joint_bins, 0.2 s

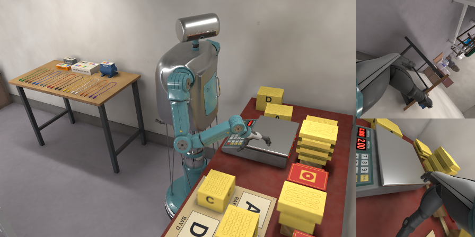R joints 8 19 -14 119 31 -80 -13, 409 -163 924, 1 1 -100, 79 62 2, 96, tips 15 -37 106, 21 130 107, 4 130 108. L joints -10 12 -123 27 112 -49 14, -379 234 740, -92 2 39, 39 1 92, 96, tips 15 12 123, 21 -106 124, 4 -106 125. Torso joints 400. Base. Camera 608 -1417 1933, -38 75 -54, 91 41 -7

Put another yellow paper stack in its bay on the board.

126 130 131 128 132 130 126 255 128 128 128 128 128 128 128 128 128 130 129 126 134 126 130 135 255 128 128 128 128 128 128 128 128 128 128 130 160 143
